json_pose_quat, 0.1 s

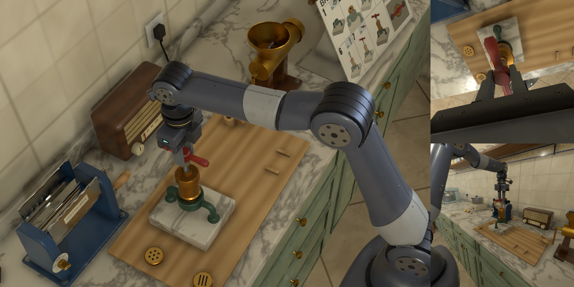R 581 94 262, -1 0 -100, 6 -100 -1, 28. Base. Camera 15 715 1296, 39 -51 -77, -83 -56 -5
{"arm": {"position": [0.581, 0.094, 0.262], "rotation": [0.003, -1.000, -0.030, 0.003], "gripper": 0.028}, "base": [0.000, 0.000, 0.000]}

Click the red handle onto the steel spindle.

{"arm": {"position": [0.581, 0.093, 0.257], "gripper": 0.000}}
